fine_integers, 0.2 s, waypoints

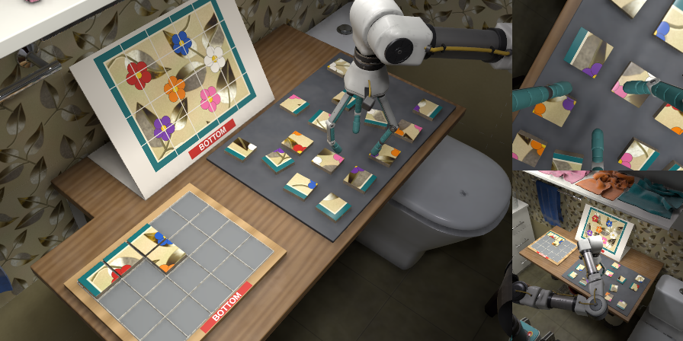R 462 -400 65, -4 1 -100, 100 -6 -4, 70, tips 0 -41 199, 36 21 199, -36 21 199. Base. Camera 204 388 859, 36 -56 -74, -84 -55 1
46241,-40018,6488,-22615,-21323,282,6975,0,-4133,19915,3578,2072,19947,-3564,2059,19928,0,0,0

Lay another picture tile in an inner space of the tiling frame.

43188,-47538,6233,-22615,-20872,821,6994,0,-4089,19947,3517,2052,19946,-3590,2065,19933,-18,-1,3
